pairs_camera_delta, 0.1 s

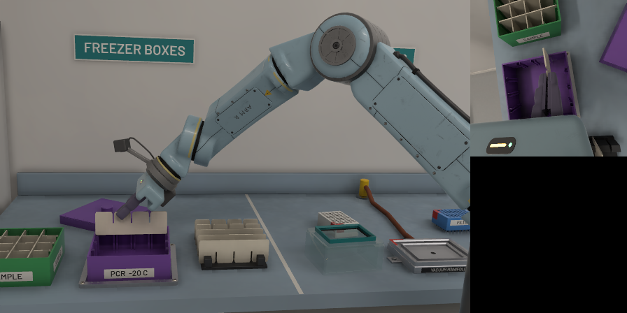R -209 103 953, -73 68 5, -15 -23 96, 1. Camera 419, 4 -97 -23

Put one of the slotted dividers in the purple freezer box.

position x=+0 y=+12 z=+3 rotation rx=-0.2 ry=+0.2 rz=+0.0 grip=-1
